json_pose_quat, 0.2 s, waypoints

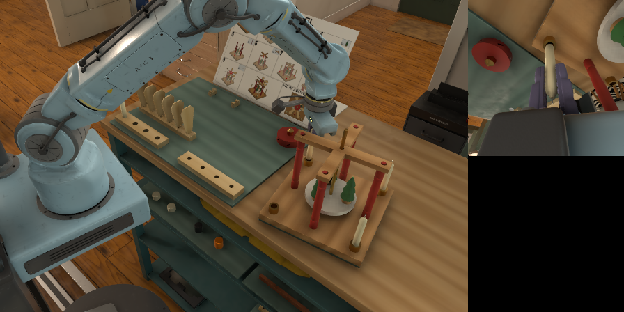R 587 -202 112, -1 1 -100, -41 -91 0, 12. Base. Camera -30 -710 710, 45 61 -65, 81 -59 1
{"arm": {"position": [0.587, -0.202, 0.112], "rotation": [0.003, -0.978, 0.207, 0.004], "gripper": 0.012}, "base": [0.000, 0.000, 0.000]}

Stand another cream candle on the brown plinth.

{"arm": {"position": [0.587, -0.202, 0.105], "gripper": 0.000}}
